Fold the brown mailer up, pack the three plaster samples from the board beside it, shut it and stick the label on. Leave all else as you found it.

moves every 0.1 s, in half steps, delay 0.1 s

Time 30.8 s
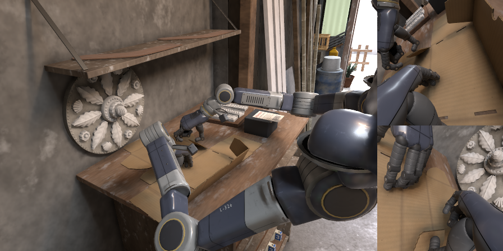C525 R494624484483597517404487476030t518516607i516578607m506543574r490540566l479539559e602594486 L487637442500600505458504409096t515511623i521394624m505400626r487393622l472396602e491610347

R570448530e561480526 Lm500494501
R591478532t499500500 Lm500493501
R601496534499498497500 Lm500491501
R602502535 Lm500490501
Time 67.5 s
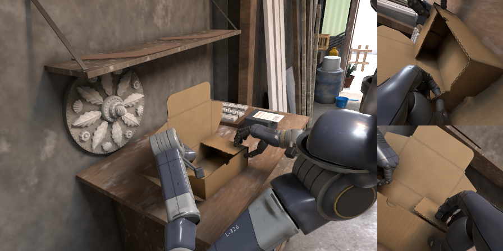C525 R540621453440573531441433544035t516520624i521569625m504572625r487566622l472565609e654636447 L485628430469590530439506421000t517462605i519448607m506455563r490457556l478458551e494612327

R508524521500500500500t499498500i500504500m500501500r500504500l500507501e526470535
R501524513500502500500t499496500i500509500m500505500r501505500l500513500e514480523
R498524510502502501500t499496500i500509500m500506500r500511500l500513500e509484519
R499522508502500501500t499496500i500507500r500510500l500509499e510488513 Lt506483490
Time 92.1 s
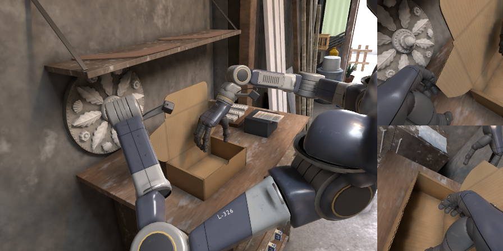C525 R515612448500600500418500443079t515500625i521594626m504594625r488594622l472595607e606579490 L463602422513598517532512406041t515481625i521425625m504424625r487424622l472422609e486594325

hold
L503500499
hold
R506498501 L505498498
hold
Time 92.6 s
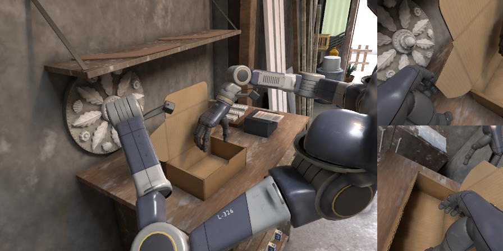C525 R515612448500600500418500443079t515500625i521594626m504594625r488594622l472595607e606579490 L463602422513598517532512406041t515481625i521425625m504424625r487424622l472422609e486595325

R504500502
hold
hold
R497536492500508500500
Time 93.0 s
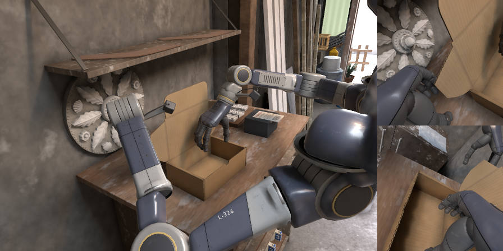C525 R516612448500600500418500443079t515500625i521594626m504594625r488594622l472595607e607579490 L463602422513598517532512406041t515481625i521425625m504424625r487424622l472422609e486595325

R490574487500516500500e500530496
R488588486500518500500e498532495
R490584487500516500500e498530495
R496568490500510500500e499534493
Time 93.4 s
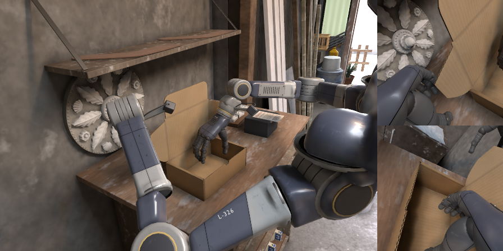C525 R513628446500600499412500452079t515500625i521594626m504594625r488594622l472595607e606586489 L463602422513598517532512406041t515481625i521425625m504424625r487424622l472422609e486595325

R498550495e501528494
R501544498e502526494
R503540499e502524494 L506500496
R506538501e502518496 L522500483502500501500
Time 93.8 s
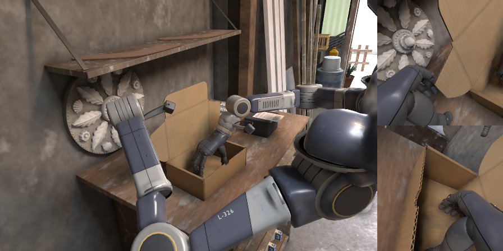C525 R512636444499600500411499455080t514498624i521593626m504592624r488594622l472595607e606590488 L464602421513598517532512406041t515481625i521425625m504424625r487424622l472422609e486595325

R507538503501500498500e505518498 L536502472504500500500
Rm501503501e507516499 L541508470510502498500
Rt502503500i500501499 L543512470514502497500
Rt502504500m501504501 L551512478519502497500
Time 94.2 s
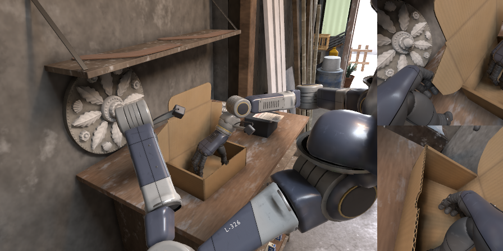C525 R512636444499600500411499455080t514497624i521593626m504592624r488594622l472595607e606590488 L473603414513596524532519407042t515481625i520424625m504424625r487424622l472422609e492603317

R507538503m500505502 L556510491521504496500
Rt502505501 L554508506521504496500i501502500e541552485
Rt502506501 L553506518521504496500i501502500e535544495
Rm500506502 L548504529517504496500i501502500
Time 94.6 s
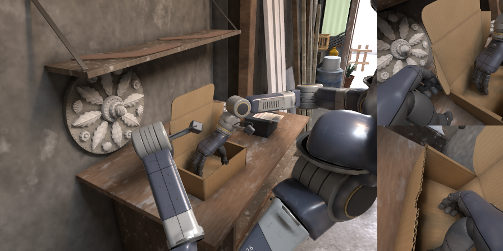C525 R512637444499600500411499455081t514497624i521594625m504592624r488594622l472595607e606589488 L483605414516591538531532410042t515481625i520424625m504424625r487424622l472422609e501615313

Rt502507501 L538502529510502498500
Ri500500501m500507503 L499498502502500501500i501501500
Rt502508502 L459492468496500505500
Rm500508503 L445490446493498506500
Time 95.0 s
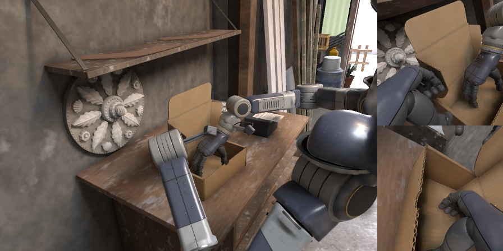C525 R512636445498600500411499455080t515498624i521594626m505592625r488594622l472595607e606590488 L485604415516589542530536412041t515481625i521426625m504424625r487424622l472422609e502617313

R506532501t501510501i500496500m499498502r500496500l500497501 L453490441491496507500t500503500i501496500m500498500r500498500l500498500e501476468
R507496503499500497500t501513500i500489500m499489501r500488500l500489502 L476492440486496507500i500496500
R509452504499502497500t500512500i500489500m500488500 L502494444482496507500
R506410502498504499500t500510500i500489500m500489499r500488500l500488501e496450509 L538496462481496509500i499499500
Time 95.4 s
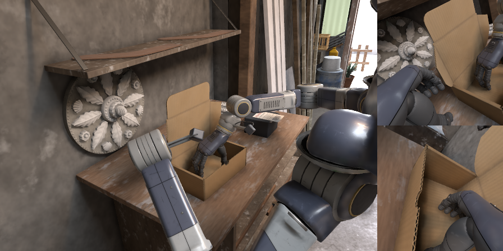C525 R512633445500600500410500456060t515509625i521585626m504584626r488584622l472585609e606588489 L479603402510594534531529409046t515484625i522423625m504423625r487422622l472420609e503612306

R510394502500504500500t500510500i500490500m500494499r500495500l500495500 L572496479481496509500t500504500i499496500m500496500r500496500l501496500
R521402511497504501500t500503500i500495500m500495500r500495500l500496500 L584500497480498507500t500508500i500492500m500492500r500492500l501492500
R533418525494504504500t500502500i500497500m500496500r500497500l500498500 L579504514482502507500i500493500e472460510
R553448544491506507500t500503499i500496499m500499500 L564508538484510506500l500496500e458458532
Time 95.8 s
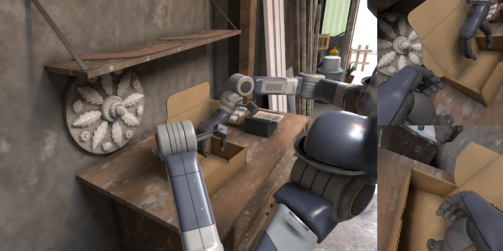C525 R516611448498600498409497459046t515515625i521576626m504576625r488577622l472579609e610578491 L495603400503598520530518406059t515490625i521416625m504416625r487416622l473413609e500606304

R573472559485506509500t501516497i500490498m500497499 L551510559487516505500e450460557
R579484569485506509500t500502500i500498500m500499500 L544510571488518503500e448462571
R578486568485508509500i500503501 L541508572490518504500r500499500
R563492557490518504500 L535512571490518504500
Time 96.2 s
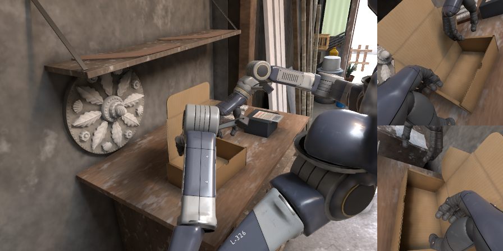C525 R530607460491599489408488464035t516523624i521571625m504575625r488576622l472578609e632585492 L503605412502599511519510402062t515492625i521415625m504415625r487415622l473412609e489598319

R547496548494530499500e567506491 L528516573490518504500
R538498544494534498500e558494492 L512518573492522503500
R537500546494534498500e550498489 L500524572493524501500
R537500546494534498500e547496487 L494534565496522500500
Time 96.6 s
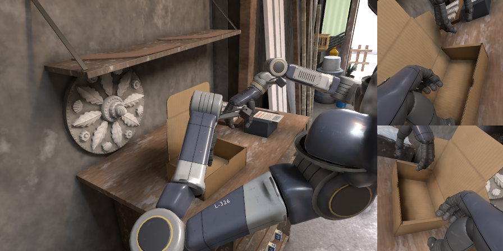C525 R542606472487598485402486489041t515519624i521574626m504575625r488576622l472578609e646586489 L508610430500600502501502400062t515492625i521415625m504415625r487414622l473412609e484593337

R535500545494534498500 L493546551497518501500
R529498545494534498500 L496562529498512499500
R515496546496532498500 L499572508500506500500e514538493
R485492555498520499500 L499574497502504501500e516540483
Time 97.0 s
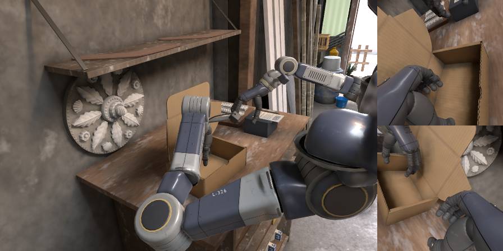C525 R548606483485598485402487515041t515519624i521574626m504575625r488576622l472578609e655585487 L507623438500600499491499400062t515492625i521415625m504415625r487414622l473412609e486599341

R455488564498508499500 L500570496502504501500e516540483
R434486563 L499558497e514532487
R425486553 L498544499
R426490505 L501538498
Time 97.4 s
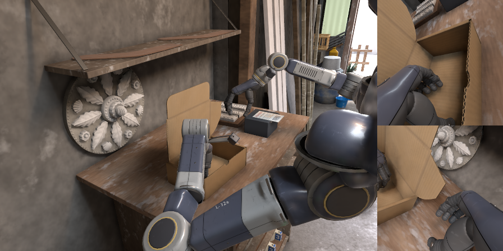C525 R535603497485597484403488519041t515519624i521575626m504575625r488576622l472578609e641582491 L507636438500600500489500401062t515492625i521415625m504415625r487414622l473412609e489606338

R433492463e439476511 L503534497
R458496465e467480506 L502538494
R484500487502502501500e488494502
Re500504500 Lt501498501m500499501
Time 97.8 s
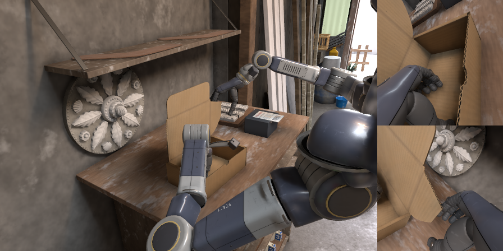C525 R526602492484598485403487519041t515519624i521575626m504575625r488576622l472578609e633578493 L507636438499600501489501401063t514493624i521415625m504415625r487414622l473412609e489606339

hold
Lt502497501i501499501m500498501
R498500499 Lt502496500
R496500500 Lm500497501
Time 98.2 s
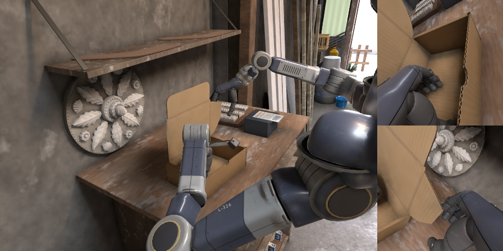C525 R526602492484598485403487520041t515519624i521575626m504575625r488576622l472578609e633579493 L507636438500600501489501401063t514494624i521416625m504416625r487414622l473412609e489606339

R494502499 Lt502495500i501498500
Lt502495501
Li501498500
hold
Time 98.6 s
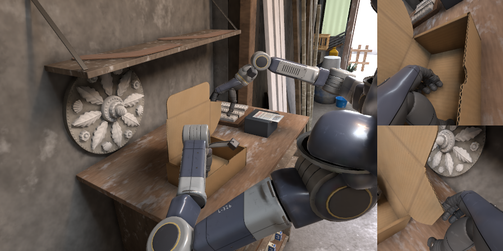C525 R525602492484598485403487519041t515519624i521575626m504575625r488576622l472578609e633579493 L507636438500600501489501401063t514493624i521415625m504415625r487414622l473412609e489607339

Lt502495501m500497501
R505500493 Lt502494501
R522500479499500502500
R537502468498500504500
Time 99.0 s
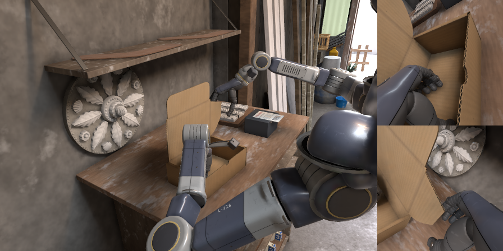C525 R526602490484598485403487519041t515519624i521575626m504575625r488576622l472578609e635579492 L507636438500600501489501401063t515493624i521415625m504415625r487414622l473412609e489606339

R542506463496498509500 Lt502494501
R537512459494498515500e557538483
R527514453494498519500 L502538494
R515510445493496521500i500498499 Lt503493501m499497502
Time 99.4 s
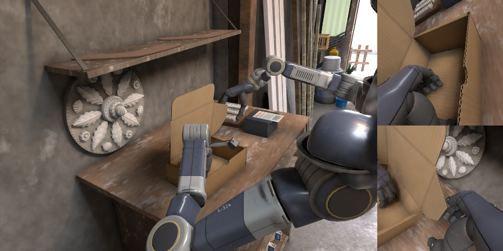C525 R534604482475595482404479519042t515519624i521577626m504575625r488576622l472578609e647588489 L507636438500600500489500401063t515493624i521415625m504415625r487414622l473412609e489606339

R500508444492496523500
R487506444494496519500i501498499
R477504447495496513500i501498500e489524495 Lm499496502
R482502471499498508500e494508499 Lt503492501
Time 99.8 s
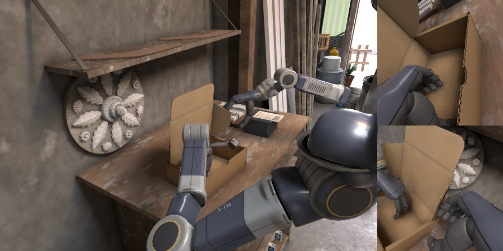C525 R533605470461589477408465518041t515519624i520575625m504575625r488576622l472578609e649597485 L507636438499600500489500401063t514493625i521414625m504415625r487414622l473412609e489606339

R513496525504500502500i501499500 Lt502496500i500501500m500499501
R543490566507502494500i501500500 Lt501493500i500504500m500501500
R561486576509504489500i501501500 Lt501490500i499506500m500502500
R560488563507508488500t500493500i500508500m500507500r500506500l500506500e546472489 L501522492t501491500
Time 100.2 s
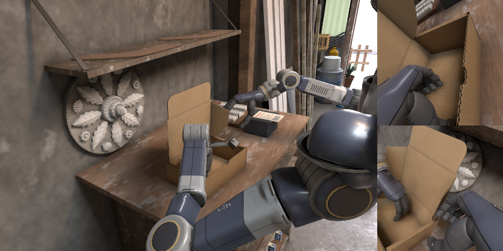C525 R541603478462591482408466518041t515519624i522574625m504575625r488576622l472578609e656596483 L507636438499600500489500401063t514494624i521415625m503416625r487414622l473412609e489606339

R547492544505518489500t500492500i500510500m500508500r500508500l500508500 L504482491499498497500t501492500i500504500
R531496529504526491500t500493500 L504438491t502494500i500504500m501501500
R523494516501530492500 L506402492502496501500t501505500i500497500m501498500e477448514
R522494509499532493500 L509398489502496501500m500498500e477440514
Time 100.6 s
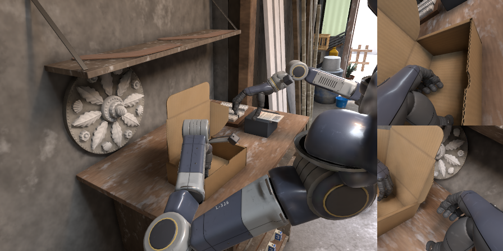C525 R549602487467594490410472534057t515511624i522583625m504583625r488584622l472586609e663589482 L507625437500600500491500400056t515487624i521417625m504416625r487414622l473412609e486600340

R519496510499534493500 L510404482502494501500
R517500512499534493500 L506420466503488499500
R516500513499534493500 L505452437507478499500
R516498513499534493500e497470507 L498474412510472498500
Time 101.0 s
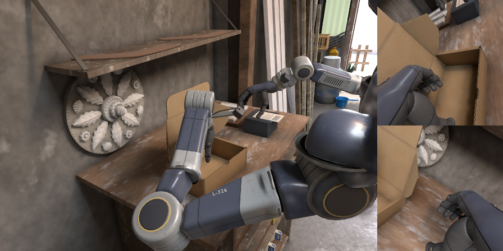C525 R553602490470595497421477557058t515510624i522583625m504583625r488584622l472586609e665584482 L509608429500600503501503400062t515492624i521415625m504415625r487414622l473412609e484593336

R515496511501534494500e492466509 L483484402515474491500
R516498509501534494500 L470486402519478486500
R515498511499534493500 L463488404519482482500e565560393
R516498513498534495500 L456488409519484482500t500498500i500501500r500503500l500503500e573558405
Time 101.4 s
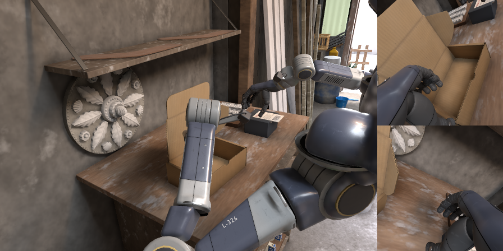C525 R556602492474597503435480573058t515510624i522583625m504583625r488584622l472586609e662577484 L504605411506599515518513403062t515492624i521415625m504415625r487414622l473412609e494604312

R517498516498534495500 L449484420521488481500t500492500i500504500m500502500
R518500514499534493500 L444480433522494479500t500498500i500501500m500501500
R516498513499534493500 L438478447524500480500t500491500i500505500m500503500
R515498515499534493500e473466512 L436478457526504479500t500502500i500501500
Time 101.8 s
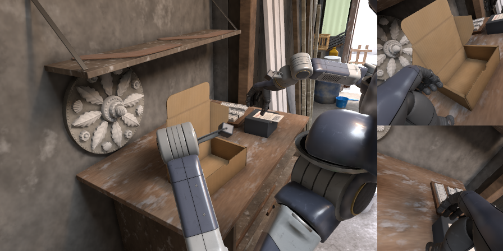C525 R560601496480598508456484588058t515510624i522583625m504583625r488584622l472586609e657572487 L493600395520593532528526408056t515487625i521417625m504416625r487417622l473415609e508615302

R515498515499534493500 L435478464526506479500
R513498510501528494500 L445480470520504483500
R509498504 L472488484510502491500i500499500
R506500501500504500500
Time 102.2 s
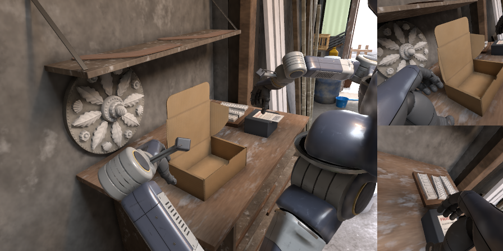C525 R563601499486598511476486596058t515510624i522583625m504583625r488584622l472586609e652567489 L480596389534582546530537412056t515489625i521418625m504418625r487417622l473415609e509617303

R504500500 L504500500500500500500
hold
hold
hold
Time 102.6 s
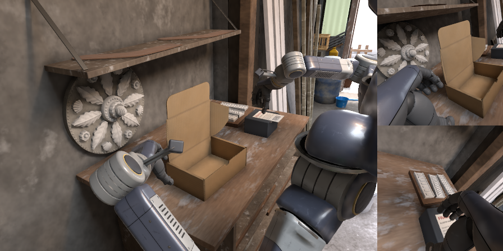C525 R563601499486598511477486596058t515510624i522583625m504583625r488584622l472586609e652567489 L480596389534582547529538412056t515489625i521418625m504418625r487417622l473415609e509617303

L500500500
R503500497
hold
hold
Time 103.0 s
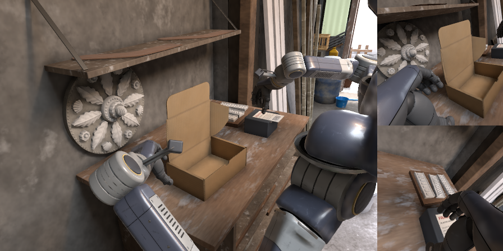C525 R563601499486598511477486596058t515510624i522583625m504583625r488584622l472586609e652567489 L480596389534582546530538412056t515489625i521418625m504418625r487417622l473415609e509617303

hold
B501498503
B504491516
B509482534
B513476547
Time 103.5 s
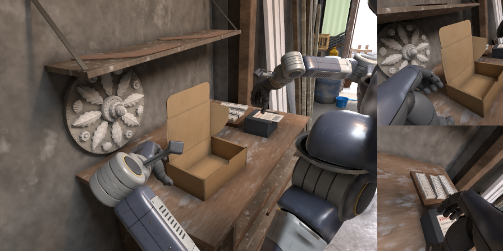C525 R558601500485598511472486595058t515510624i522583625m504583625r488584622l472586609e647567495 L480596385532582548534538414056t515489625i521418625m504418625r487417622l473415609e513617302

R503504508498500499500 B514474550
B512478542
B507486526
hold
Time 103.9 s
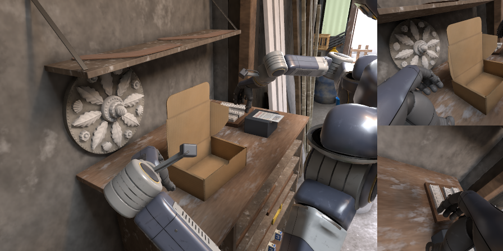C525 R544602505485599507461487591058t515510624i522583625m504583625r488584622l472586609e633567510 L481596382526582551544537418056t515489625i521418625m504418625r487417622l473415609e524617302

hold
hold
hold
hold
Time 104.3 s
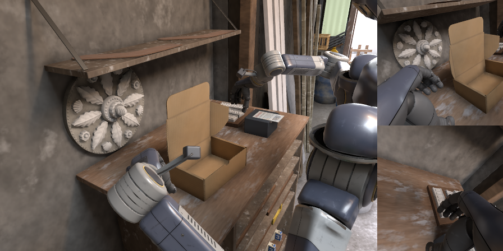C525 R544601504485598508460486591058t515510624i522583625m504583625r488584622l472586609e633567509 L481596380525582552545538419056t515489625i521418625m504418625r487417622l473415609e524617301

hold
hold
hold
R501506529497516501500
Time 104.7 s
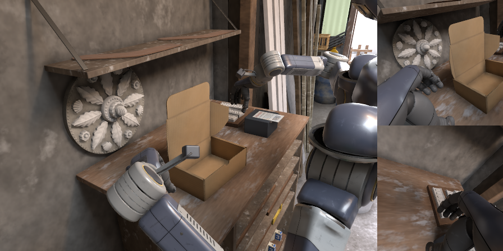C525 R544601504485599508460487591058t515510624i522583625m504583625r488584622l472586609e633567509 L481596381525582552544538419056t515489625i521418625m504418625r487417622l473415609e524617302

R501514559497530503500
R501518570497534503500
R501518570497536503500e484502502
R501518568495536502500
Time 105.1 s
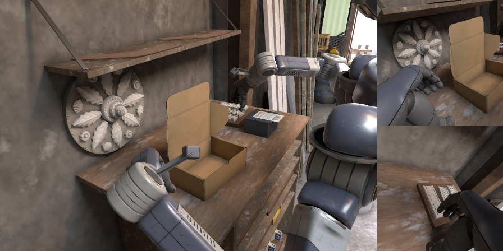C525 R544604517485598508481489597058t515510624i522584625m504583625r488584622l472586609e631569510 L481596381525582552544538419056t515489625i521418625m504418625r487417622l473415609e524617302

R501514568497536501500
R500516567497536501500
R501516570497536503500
R501518568497534503500e473506502
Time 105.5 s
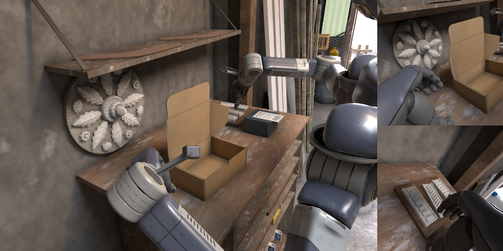C525 R544609534486599509512493599058t515510624i522584625m504583625r488584622l472586609e625571510 L481596381525582552544538419056t515489625i521418625m504418625r487417622l473415609e524617302

R501518568497534503500e471502501
R500514567497536503500e465506500
R500516567497536503500e457506499
R500516567497534501500
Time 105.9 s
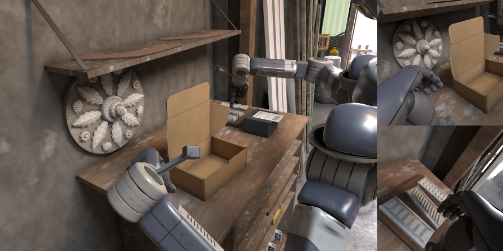C525 R544612548487599509535496593058t515510624i522584625m504583625r488584622l472586609e618572511 L481596381525582552544538419056t515489625i521418625m504418625r487417622l473415609e524617302

R500516567497534501500
R500516567497536503500
R501514564497534503500
R502508540499520502500
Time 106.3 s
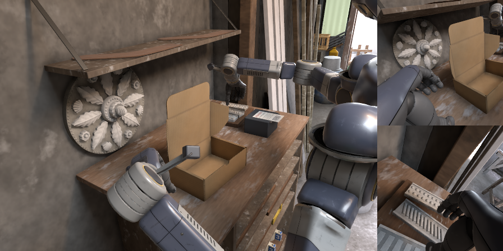C525 R543616563488599509559500581058t515510624i522584625m504583625r488584622l472586609e606573509 L481596381525582552544538419056t515489625i521418625m504418625r487417622l473415609e525617302

hold
hold
hold
hold
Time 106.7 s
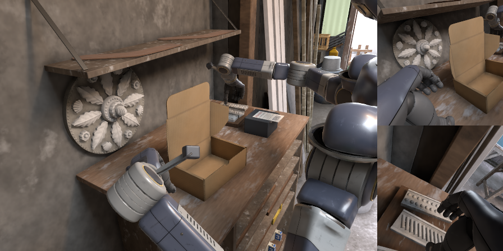C525 R543617567488599510563500577058t515510624i522584625m504583625r488584622l472586609e605573509 L481596381525582552544538419056t515489625i521418625m504418625r487417622l473415609e525617302

hold
R518514538500490500500
R538530575500480500500e526508505
R541540576500480500500
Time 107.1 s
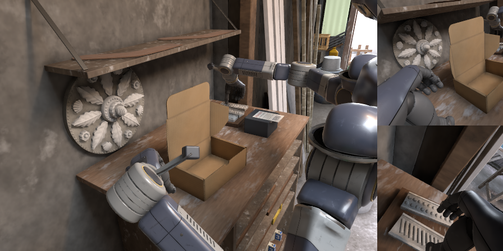C525 R547621574488599509557500582058t515510624i522584625m504583625r488584622l472586609e607574509 L481596381525582552544538419056t515489625i521418625m504418625r487417622l473415609e524618301

R531542559502484501500
R516548533502490501500
R507546509
R503526499
